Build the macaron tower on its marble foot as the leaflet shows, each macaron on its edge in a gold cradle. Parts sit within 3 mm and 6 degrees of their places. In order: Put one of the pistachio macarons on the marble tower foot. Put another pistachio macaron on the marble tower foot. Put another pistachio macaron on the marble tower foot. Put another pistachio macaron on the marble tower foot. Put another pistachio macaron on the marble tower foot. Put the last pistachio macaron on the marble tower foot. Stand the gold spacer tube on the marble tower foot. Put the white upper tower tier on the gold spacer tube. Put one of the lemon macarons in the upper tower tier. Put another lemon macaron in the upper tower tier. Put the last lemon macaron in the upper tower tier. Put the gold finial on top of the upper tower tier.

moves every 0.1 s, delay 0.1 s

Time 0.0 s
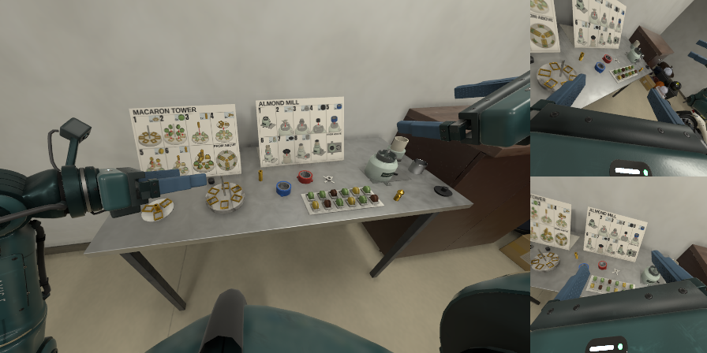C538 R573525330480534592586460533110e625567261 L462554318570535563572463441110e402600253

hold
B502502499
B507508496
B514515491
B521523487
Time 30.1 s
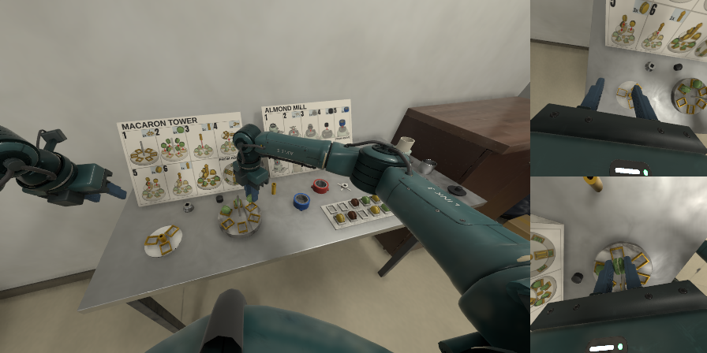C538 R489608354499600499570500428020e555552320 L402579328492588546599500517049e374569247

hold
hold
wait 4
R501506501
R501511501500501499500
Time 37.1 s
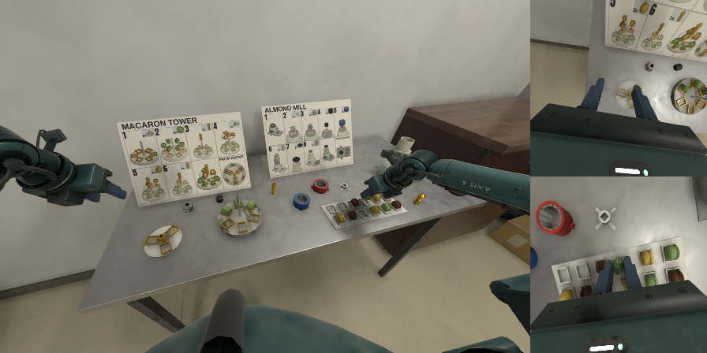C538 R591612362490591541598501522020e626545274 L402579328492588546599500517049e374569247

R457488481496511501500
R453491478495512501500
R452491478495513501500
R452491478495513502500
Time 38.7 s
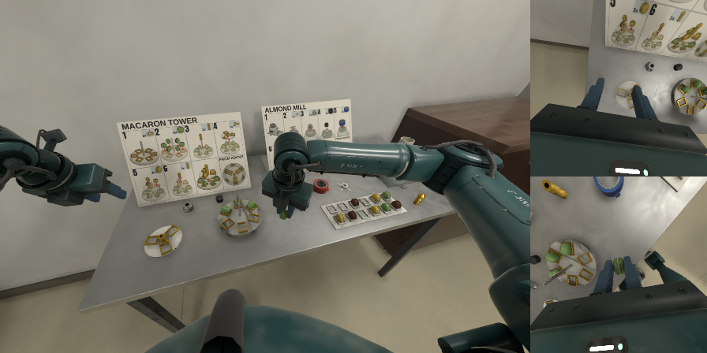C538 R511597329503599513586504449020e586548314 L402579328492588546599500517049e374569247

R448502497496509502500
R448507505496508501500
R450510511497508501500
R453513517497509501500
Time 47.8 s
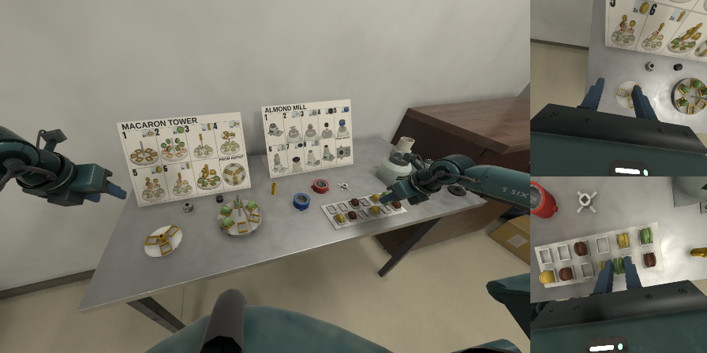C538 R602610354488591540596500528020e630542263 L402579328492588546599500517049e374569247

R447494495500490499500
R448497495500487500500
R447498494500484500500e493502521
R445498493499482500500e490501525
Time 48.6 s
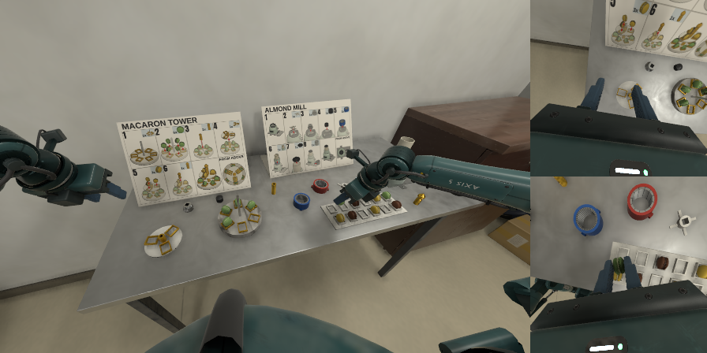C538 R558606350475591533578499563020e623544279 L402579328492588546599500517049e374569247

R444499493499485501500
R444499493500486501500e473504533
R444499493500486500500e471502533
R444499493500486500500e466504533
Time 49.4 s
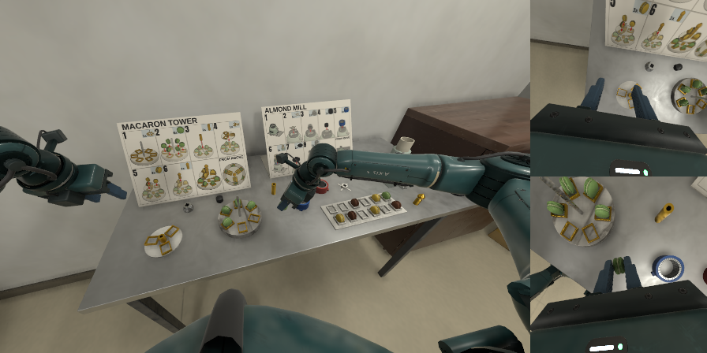C538 R511606345464591518545500589020e599549306 L402579328492588546599500517049e374569247

R455502494500488501500
R466505495500491500500
R481508497500495500500
R493510499
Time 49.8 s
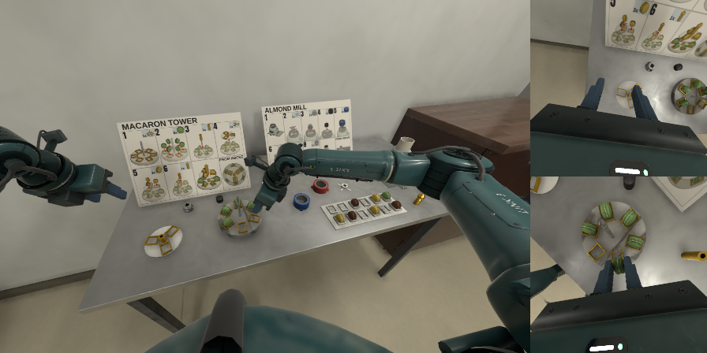C538 R492606342461591512529500596020e584551314 L402579328492588546599500517049e374569247

R499507500
R500503500
hold
hold
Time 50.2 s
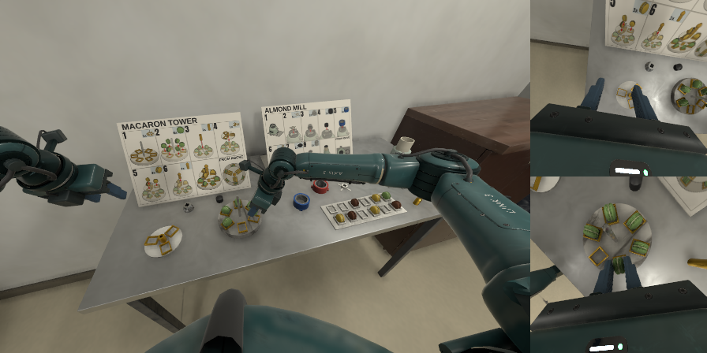C538 R490609342461591511528500596020e582552315 L402579328492588546599500517049e374569247

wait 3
R500504500
R501509501
R501511500
R500509500
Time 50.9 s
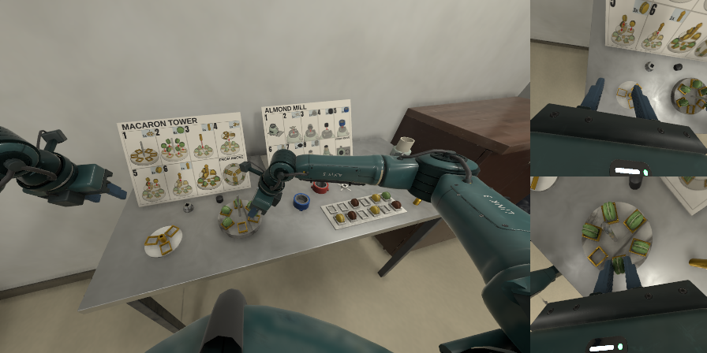C538 R490611342461591511528500596020e582553315 L402579328492588546599500517049e374569247

R500507500
R500507500
hold
R500502500500500500510
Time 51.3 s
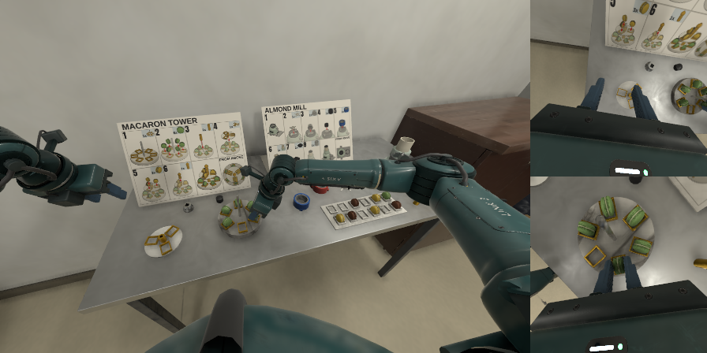C538 R490614342461591511528500596020e582555314 L402579328492588546599500517049e374569247

hold
hold
hold
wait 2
R501490500
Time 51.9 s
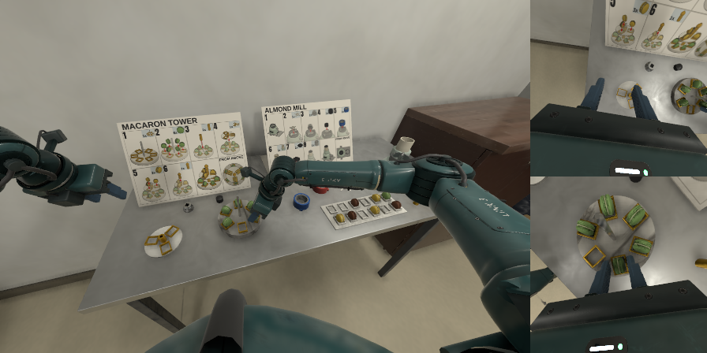C538 R490615342461591511528500596030e582555314 L402579328492588546599500517049e374569247

R504482501e505486501
R518481505501504500500e517485496
R534488508500509500500
R548494511500512500500
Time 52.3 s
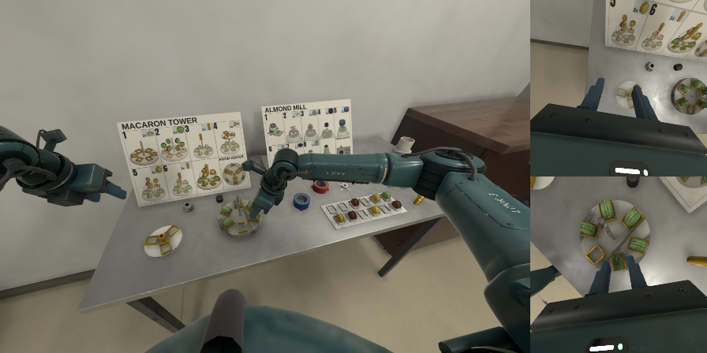C538 R493609343461591513530500595030e585551314 L402579328492588546599500517049e374569247

R554498513500513501500
R556500513501513501500
R556501513501513500500
R555501513500514500500
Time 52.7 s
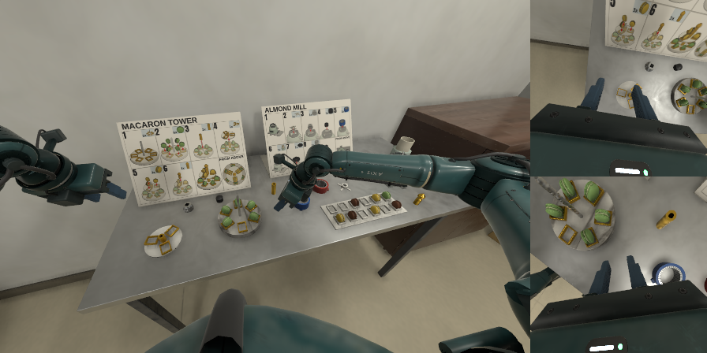C538 R515607348463591520547499588030e601549305 L402579328492588546599500517049e374569247

R556501513500514500500
R556501513500514500500
R556500513500513500500e524491473
R556500513500513500500
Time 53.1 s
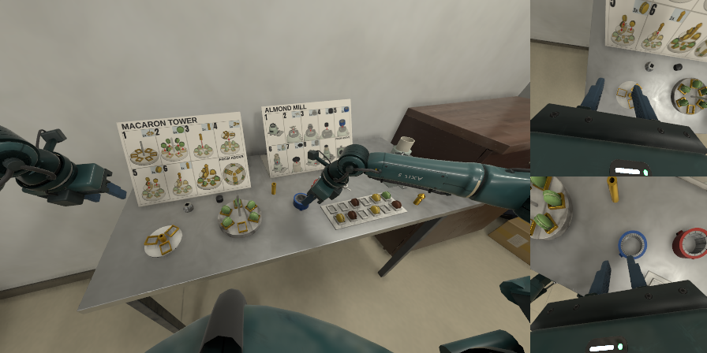C538 R538608353468591527563499577030e614548293 L402579328492588546599500517049e374569247

R557500513501514500500
R556501512501514501500
R557501512500513500500
R556501513500513500500
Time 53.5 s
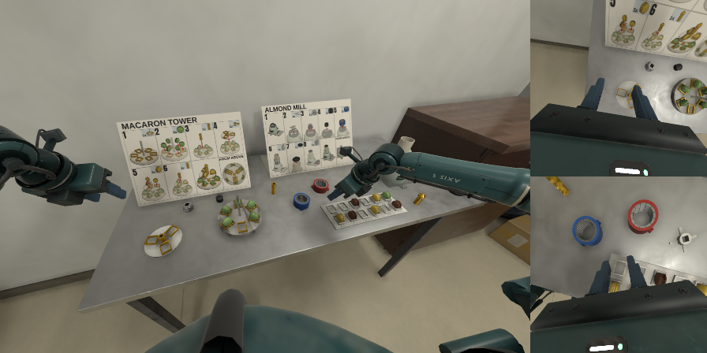C538 R562608358473590534577499563030e622545282 L402579328492588546599500517049e374569248

R556500513501514500500
R557500513501514500500
R557500512500514500500
R556501512500513500500
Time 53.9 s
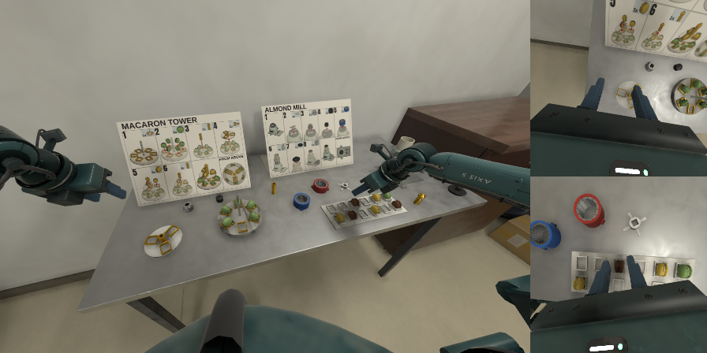C538 R585608363480590539588499547030e626544274 L402579328492588546599500517049e374569248

R553501512501513500500
R547501510501511500500
R538500508500509500500
R527500506500507500500
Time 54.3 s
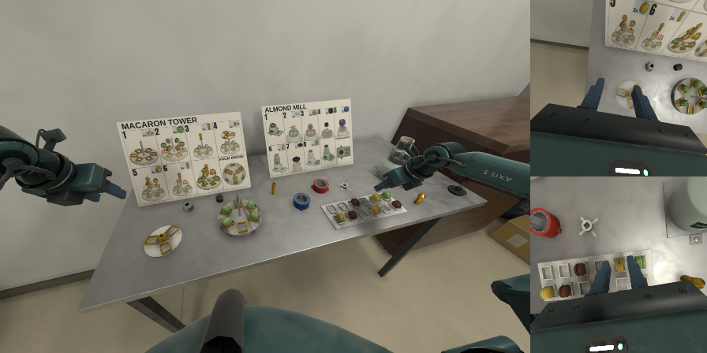C538 R608608368487589543595500530030e627544272 L402579328492588546599500517049e374569248

R517500504500505500500
R508500502
hold
R500500500
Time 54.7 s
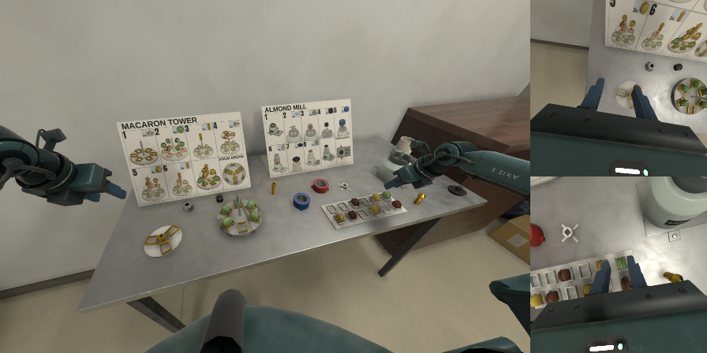C538 R616608369489589544597500523030e627544272 L402579328492588546599500517049e374569248

hold
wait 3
R500508500
R500516501
R500521501500499500500e498500504
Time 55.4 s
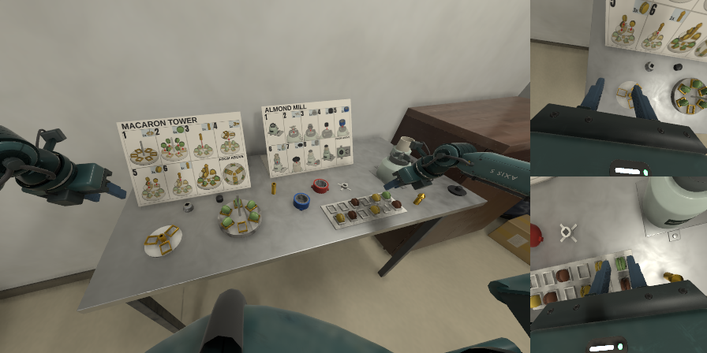C538 R616610369489589544597500523030e627545273 L402579328492588546599500517049e374569248

R500519501
R500516500
R499513500
R500507500
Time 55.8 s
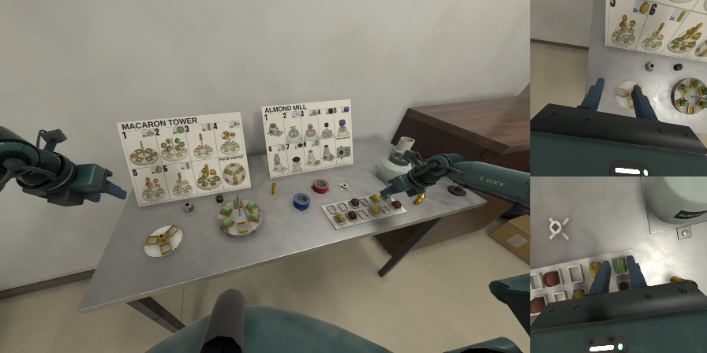C538 R616618370489589544597500524030e626546275 L402579328492588546599500517049e374569247

hold
hold
R500500500500500500489
hold
hold
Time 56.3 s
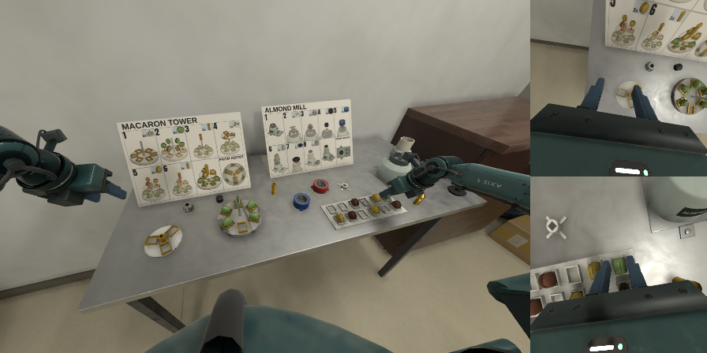C538 R616619370489589544597500524026e625546275 L402579328492588546599500517049e374569247

hold
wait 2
R500491500
R498481499
R490474497
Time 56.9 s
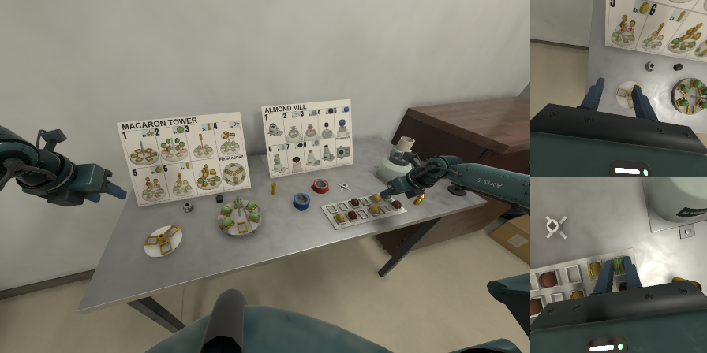C538 R616618370489589544597500524020e625546275 L402579328492588546599500517049e374569247

R478475494
R463481491
R453488487
R448493486
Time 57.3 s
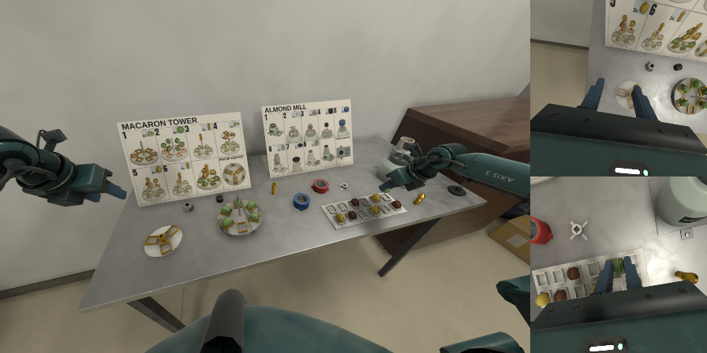C538 R607608367489589544597500524020e627544272 L402579328492588546599500517049e374569247

R448496486
R447498486
R446498486499500500500
R447498486
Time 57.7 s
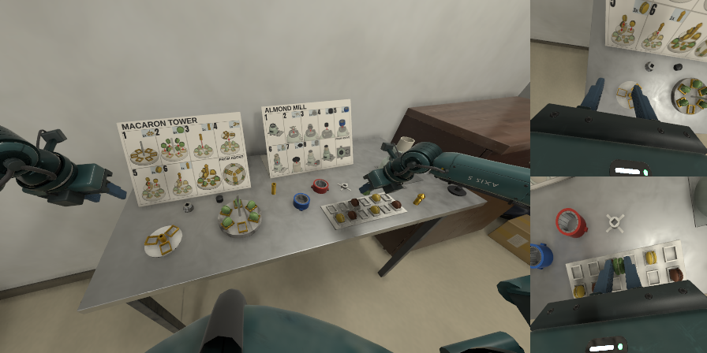C538 R585606362489589544597500524020e626544273 L402579328492588546599500517049e374569247

R447498486e489503521
R447499485e487503523
R447499486e483504527
R447499486e479504530
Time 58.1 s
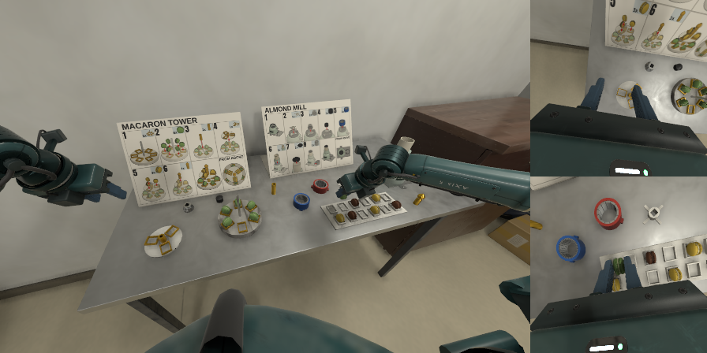C538 R563605356489590543597500524020e622545282 L402579328492588546599500517049e374569247

R447498486499500500500
R447499485
R447499485
R447499486
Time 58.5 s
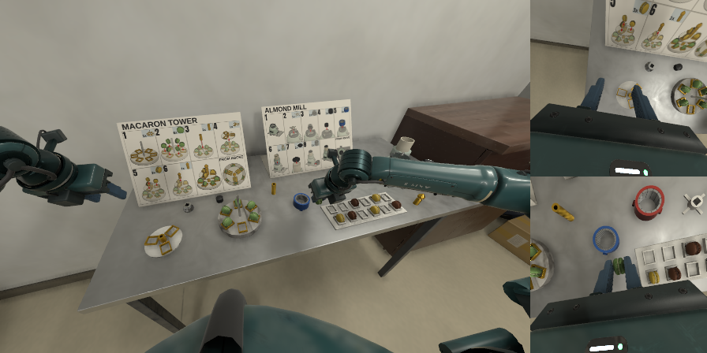C538 R541605350490590542597500524020e613548294 L402579328492588546599500517049e374569247

R447499486e461504532
R447499486
R447499486
R446499485
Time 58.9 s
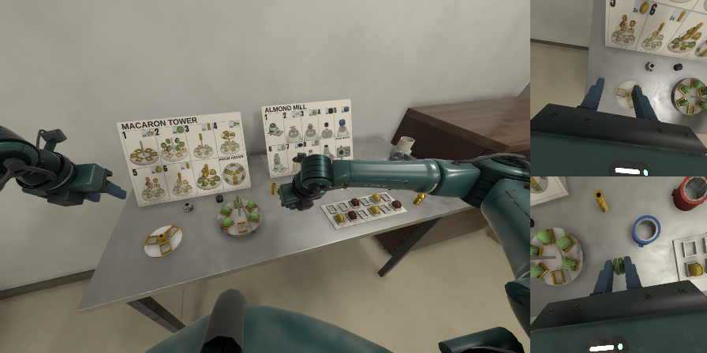C538 R518605344490591541597500524020e597550308 L402579328492588546599500517049e374569247

R447499485499500500500
R448499486e449501518
R451499487
R458501488
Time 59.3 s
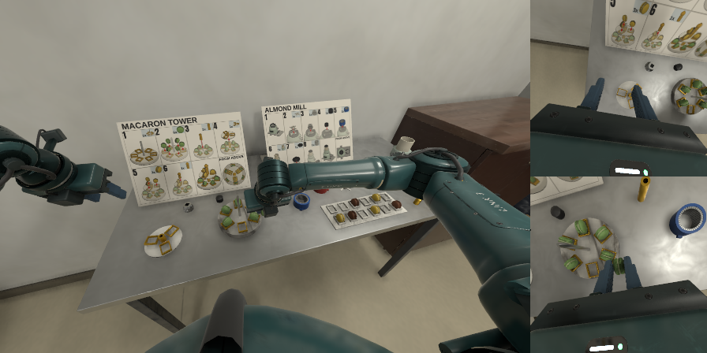C538 R496604338490591540597500524020e576552317 L402579328492588546599500517049e374569248

R467504491
R481509495
R493510498
R499507499
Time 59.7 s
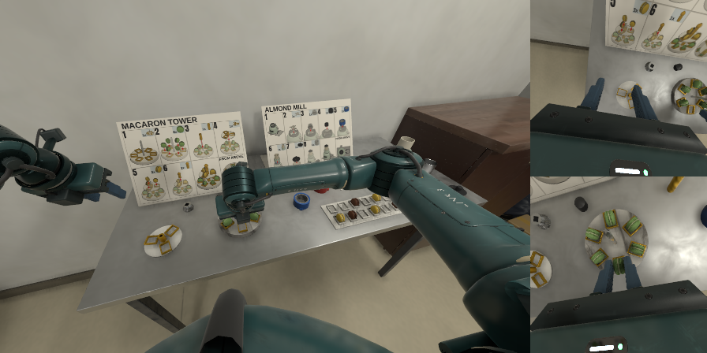C538 R482606335490591540597500524020e562553319 L402579328492588546599500517049e374569248

R500503500
hold
hold
hold
hold
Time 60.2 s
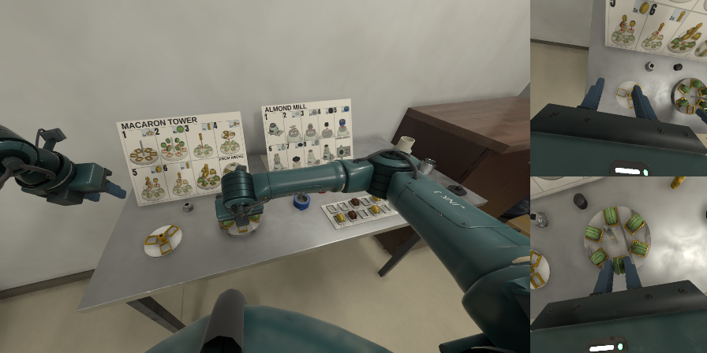C538 R482608335490591540597500524020e561554319 L402579328492588546599500517049e374569248

hold
R500506500
R501512499
R501514499
R500511500
R500510500
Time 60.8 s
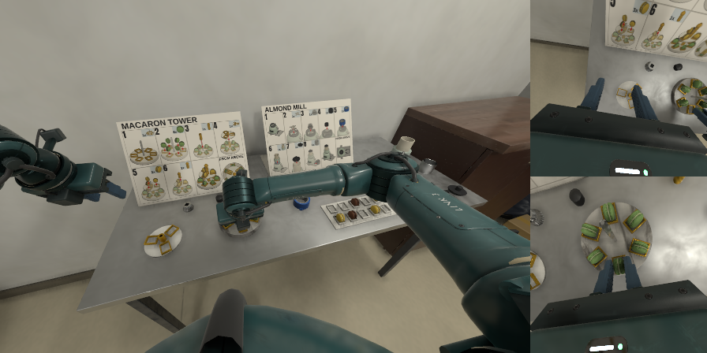C538 R482611334490591540597500524020e562556319 L402579328492588546599500517049e374569248

R500508500
R500505500
R500502500499500500510
hold
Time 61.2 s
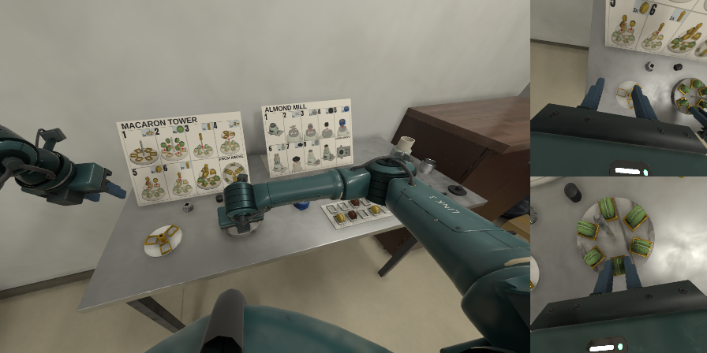C538 R482615334490591540597500524020e561558318 L402579328492588546599500517049e374569248

hold
hold
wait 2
R501490500
R503481502500500500506
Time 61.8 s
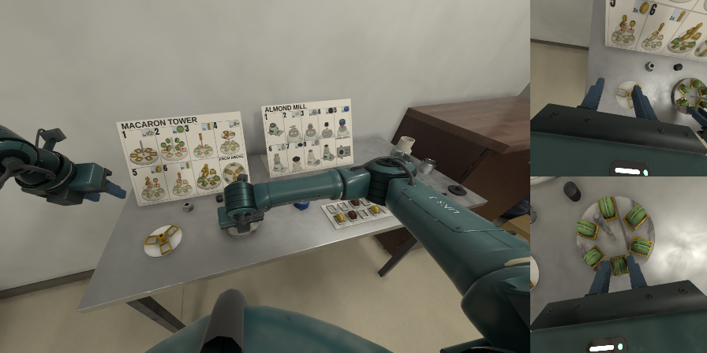C538 R482615334490591539597500524030e562558318 L402579328492588546599500517049e374569248

R513476509501498500500
R525479517501495500500
R532485530501493500500
R531492540501492501500
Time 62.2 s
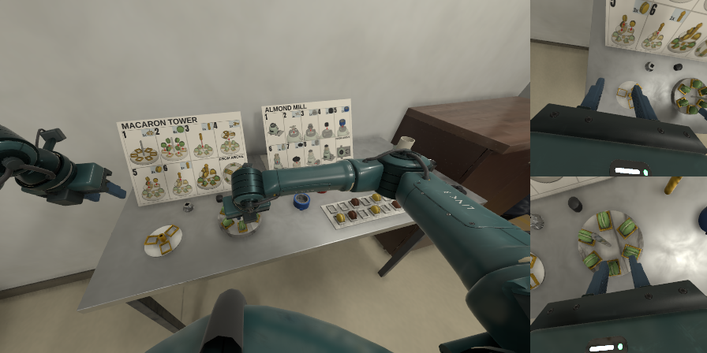C538 R488606338489591540596500527036e568554318 L402579328492588546599500517049e374569248

R526497548501490501500
R521500551501489500500e519492495
R517501552502489500500
R515502551502490500500
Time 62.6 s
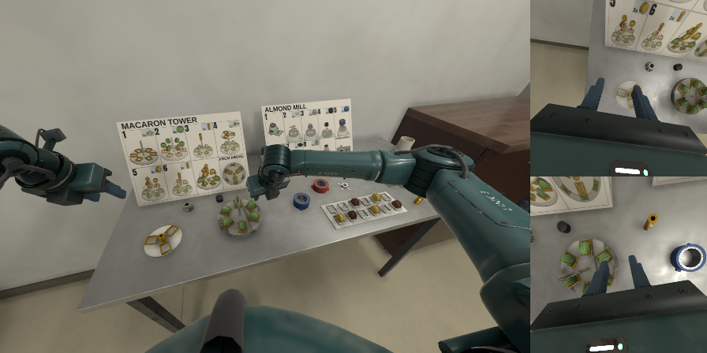C538 R499604356482590539592501540036e580551316 L402579328492588546599500517049e374569248

R513504544501491501500
R511503536501493501500
R508502525501495500500
R504500516501497500500
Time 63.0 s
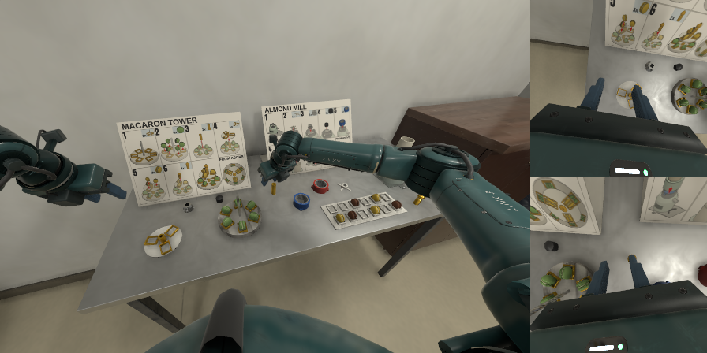C538 R505605375476589539586501551036e581551315 L402579328492588546599500517049e374569247

R501500507
hold
hold
hold
hold
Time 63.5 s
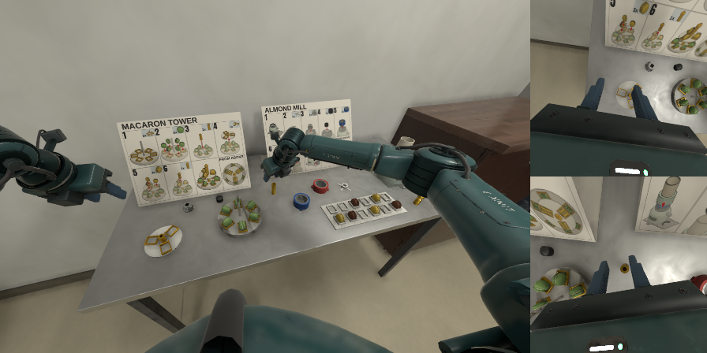C538 R506606379475589539584500554036e580551316 L402579328492588546599500517049e374569247

R501500500
hold
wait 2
R502506499
R505512498500499500500
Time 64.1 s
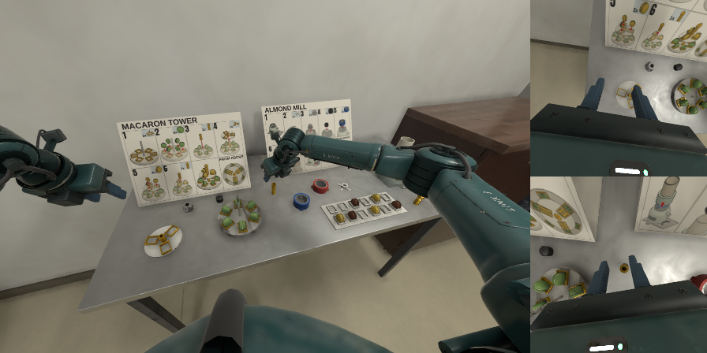C538 R506606379475589539584500554036e580551316 L402579328492588546599500517049e374569247

R507517498
R506518498
R503518499499500499500
R501517500
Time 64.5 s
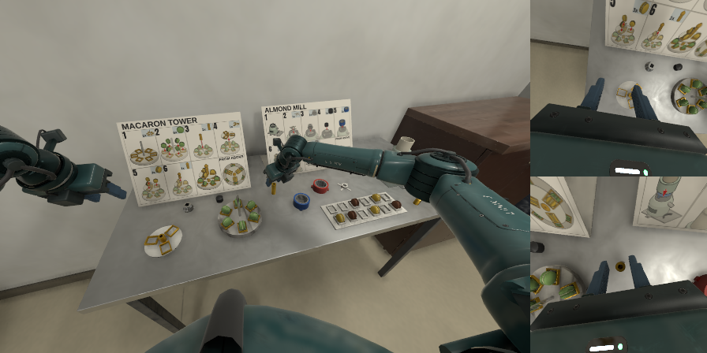C538 R508612378475589538584500554036e582554315 L402579328492588546599500517049e374569247

R500514500500500500500
R500510500
R500504500
hold
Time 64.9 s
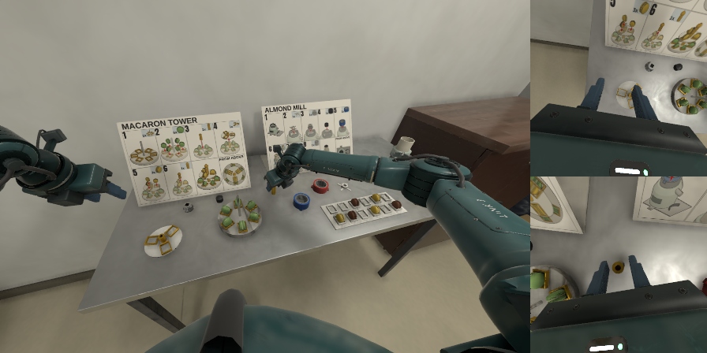C538 R509617379476589538584500554036e581556314 L402579328492588546599500517049e374569247

hold
R500500500500500500464
hold
hold
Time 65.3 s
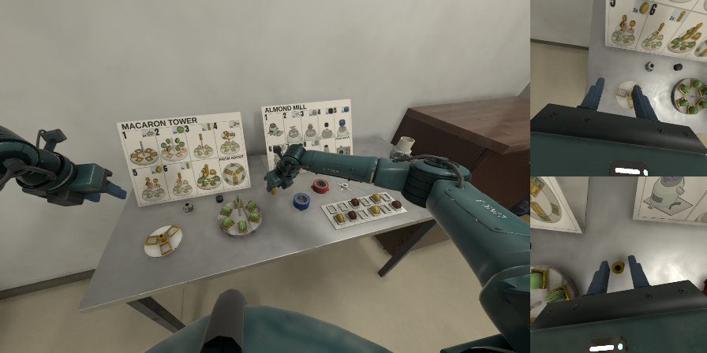C538 R509618379476589538584500554030e581556314 L402579328492588546599500517049e374569247

hold
hold
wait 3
R500492500 L505507500499502500500
R500483500 L511516499498504500505
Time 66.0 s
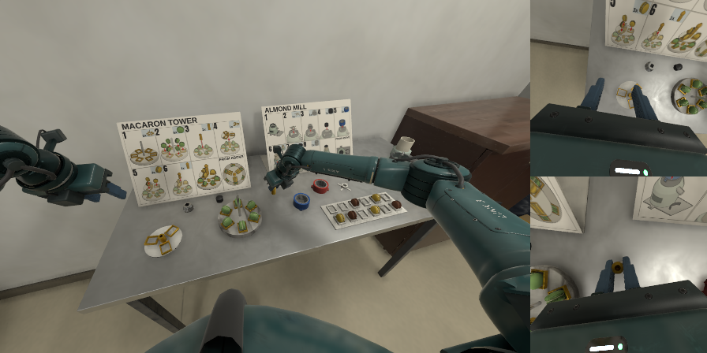C538 R509618379475589538584500554016e581556314 L402579328492588546599500517049e374569247

R498473498 L519527498497506500500
R495469495 L525534498496507500500
R488469487500498500500 L529540498494508499500
R480471479500496500500 L529541498494508499500
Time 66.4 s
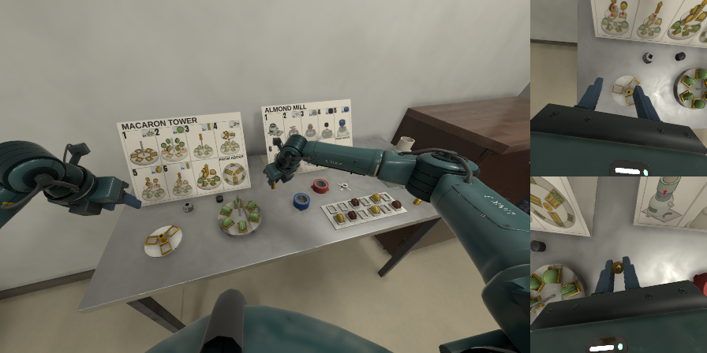C538 R508608377475589538584500554016e582552315 L409589327495590543600501509054e376573248

R473474471500494500500e494486504 L526536497495507500500
R469475467499494500500e490486505 L521529497496506500500
R468476465499494500500e486487506 L515520499498505499500
R468476466500494500500 L510514499498503499500
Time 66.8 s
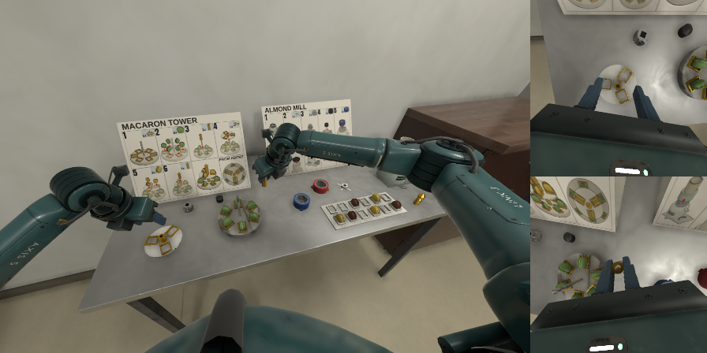C538 R497597367473589536580500560016e580547316 L420604326500593536600501499054e380579249

R469476467500494500500 L505506499499501500500
R471477469500494500500 L501501500
R475482472500495500500
R480486478500496500500
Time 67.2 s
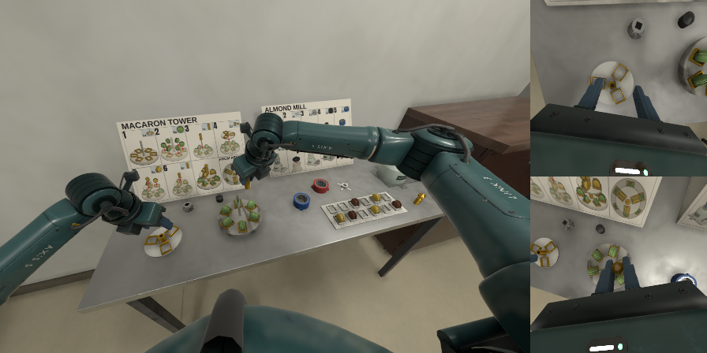C538 R484587353470589534574500567016e573542318 L422608326501594534600500496054e381581250

R488496487 L500500500
R494503494500498500500
R498506498
hold
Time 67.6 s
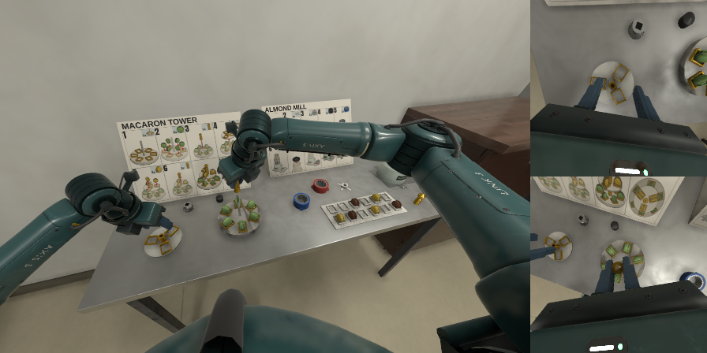C538 R479584346469589533571500570016e569541319 L422608326501594534600500496054e381581250

hold
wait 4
R500501500
R499503500
R499505500499501501500
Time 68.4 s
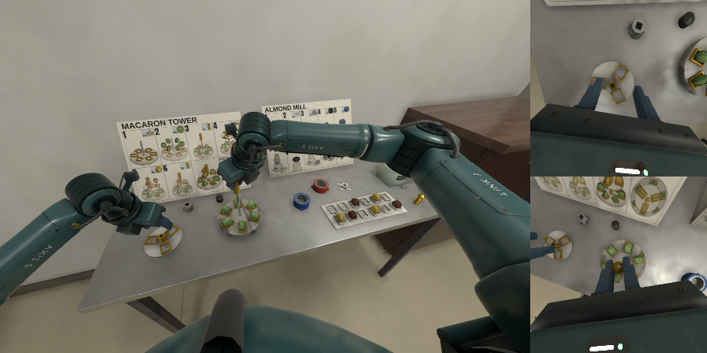C538 R478585346468589532571500570016e569541319 L422608326501594534600500496054e381581250

R499506500
R500506500
R500506500
R500506500
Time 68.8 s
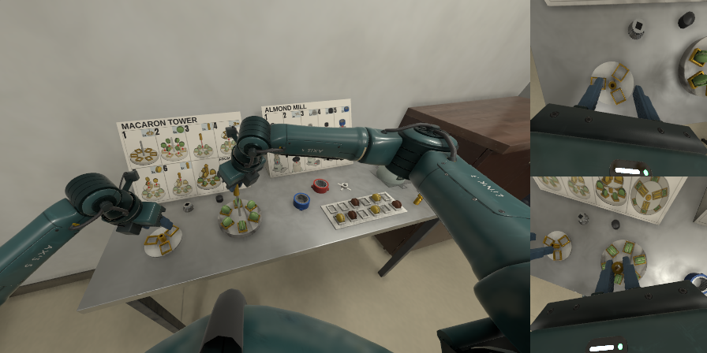C538 R478587346468589532572501570016e569542319 L422608326501594534600500496054e381581250

hold
hold
hold
hold
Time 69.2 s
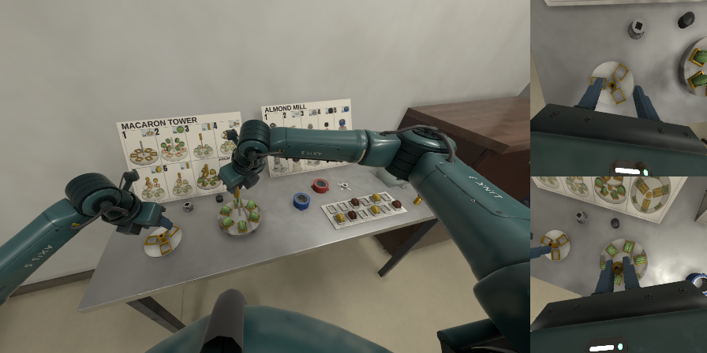C538 R478589346468589532572501570016e569543319 L422608326501594534600500496054e381581250

R499508500
R499517500501500500500
R499526500
R499529500501499500500
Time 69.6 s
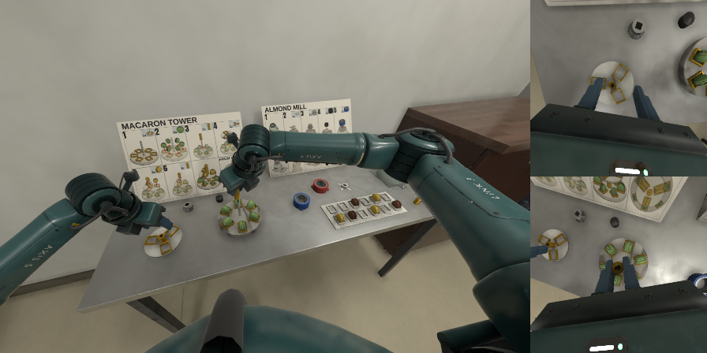C538 R478592346468589532572500569016e569545319 L422608326501594534600500496054e381581250

R499532500
R498530500
R498526500
R498520500
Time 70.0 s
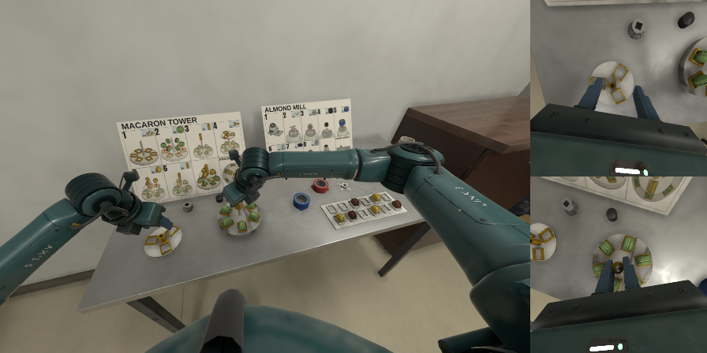C538 R478605346468589533571500570016e569551319 L422608326501594534600500496054e381581250

R498514500
R498510500
R498506500
R498502500500499500514
